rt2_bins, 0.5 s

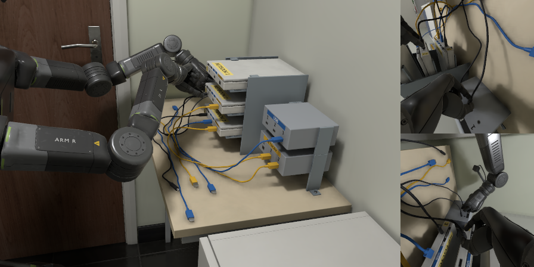R 654 164 155, 79 -1 -61, 8 99 9, 8, tips 14 30 124, 15 63 126, 6 45 66, -10 42 59, -22 41 53. L 760 347 92, 79 15 -59, 0 97 26, 1, tips 15 -34 124, 16 -57 126, 6 -43 74, -10 -40 66, -22 -39 59. Base. Camera 330 -893 576, 27 85 -46, 96 -28 4

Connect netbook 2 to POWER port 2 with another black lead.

0 128 128 128 128 128 128 236 129 129 128 128 128 128 128 127 132 128 128 131 128 128 130 129 127 129 128 128 128 255 129 116 124 130 139 124 129 128 124 128 128 124 129 128 125 128 128 128
